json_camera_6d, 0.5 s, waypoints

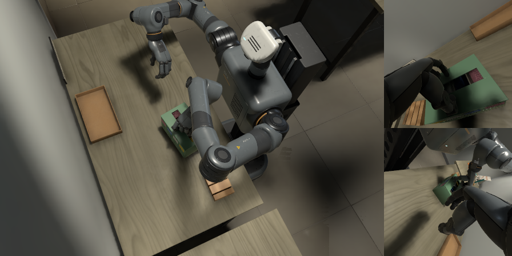R -145 -253 1360, -36 54 76, 65 73 -21, 50, tips 17 14 124, 27 80 125, 6 80 125, -16 80 121. L -28 -9 1344, -6 41 91, 72 -61 32, 33, tips 17 -12 112, 27 -79 113, 6 -44 75, -13 -40 67. Base. Camera 2158, 6 -40 -91
{"right": {"position": [-0.145, -0.253, 1.360], "rotation": [0.673, -0.417, 0.611, 0.645, 0.734, -0.210], "gripper": 0.050, "thumb": [0.017, 0.014, 0.124], "index": [0.027, 0.080, 0.125], "middle": [0.006, 0.080, 0.125], "ring": [-0.016, 0.080, 0.121]}, "left": {"position": [-0.028, -0.009, 1.344], "rotation": [-0.688, -0.679, 0.256, 0.723, -0.612, 0.320], "gripper": 0.033, "thumb": [0.017, -0.012, 0.112], "index": [0.027, -0.079, 0.113], "middle": [0.006, -0.044, 0.075], "ring": [-0.013, -0.040, 0.067]}, "base": [0.000, 0.000, 0.000]}

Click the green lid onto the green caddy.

{"right": {"position": [-0.145, -0.254, 1.359], "rotation": [0.667, -0.427, 0.610, 0.651, 0.732, -0.200], "gripper": 0.050, "thumb": [0.017, 0.014, 0.124], "index": [0.027, 0.080, 0.125], "middle": [0.006, 0.080, 0.125], "ring": [-0.016, 0.080, 0.121]}, "left": {"position": [-0.002, 0.019, 1.258], "rotation": [-0.688, -0.677, 0.261, 0.723, -0.611, 0.322], "gripper": 0.060, "thumb": [0.017, 0.007, 0.124], "index": [0.028, -0.098, 0.125], "middle": [0.006, -0.044, 0.074], "ring": [-0.013, -0.040, 0.066]}, "base": [0.000, 0.000, 0.000]}
